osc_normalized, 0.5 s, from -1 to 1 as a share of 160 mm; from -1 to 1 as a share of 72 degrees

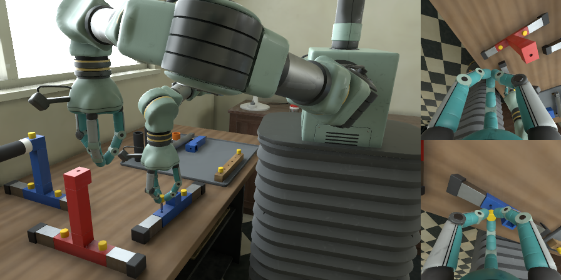R 441 193 879, 1 -1 -100, -19 -98 1, 10, tips 0 -12 145, 12 7 145, -11 7 145. L 468 392 1060, 0 0 -100, 99 -14 0, 0, tips 0 8 147, 7 -3 147, -6 -4 147. Base. Camera 132 866 1280, 24 -92 -32, -96 -26 2

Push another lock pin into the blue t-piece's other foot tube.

[0.001, -0.001, -0.105, 0.000, 0.000, 0.000, 0.57, 0.000, 0.000, 0.000, 0.000, 0.000, 0.000, 0.000, 0.000, 0.000, 0.000, 0.000, 0.000, 0.000, 0.000, 0.000, 1.00, 0.000, 0.000, 0.000, 0.000, 0.000, 0.000, 0.000, 0.000, 0.000, 0.000, 0.000, 0.000]
